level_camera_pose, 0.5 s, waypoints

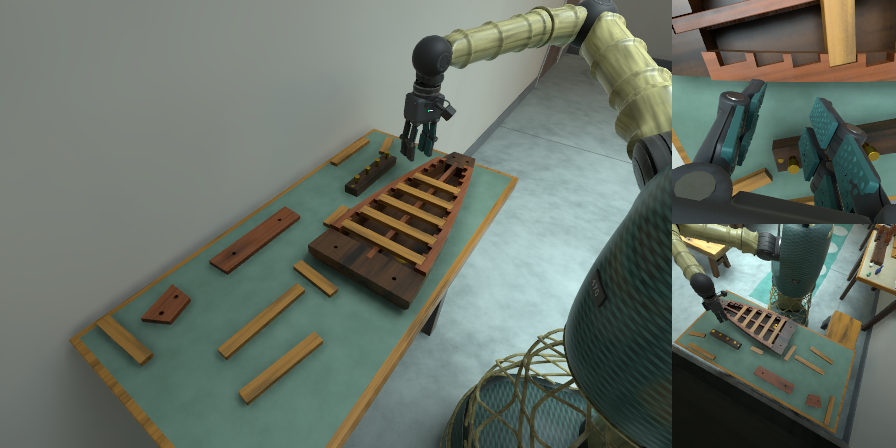R 213 497 851, 0 100 -1, -91 -1 -41, 42. Base. Camera 587, 0 67 74, 100 0 0
R553624463500600499409499459042 B500500500

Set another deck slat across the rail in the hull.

R543628493499600499401499515042
